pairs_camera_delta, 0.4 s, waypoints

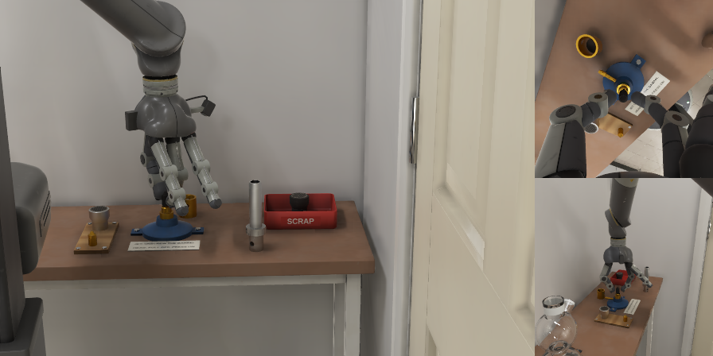R -177 24 1544, 1 95 31, 53 25 -81, 23, tips 0 -24 176, 30 125 157, 0 22 178, -30 124 157. Camera 570, -1 -95 -31

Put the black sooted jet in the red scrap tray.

position x=-1 y=+1 z=+0 rotation rx=+0.7 ry=+51.9 rz=+16.8 grip=+1 thumb thumb_x=+0 thumb_y=+0 thumb_z=+0 index index_x=+0 index_y=+0 index_z=+0 middle middle_x=+0 middle_y=+0 middle_z=+0 ring ring_x=+0 ring_y=+0 ring_z=+0
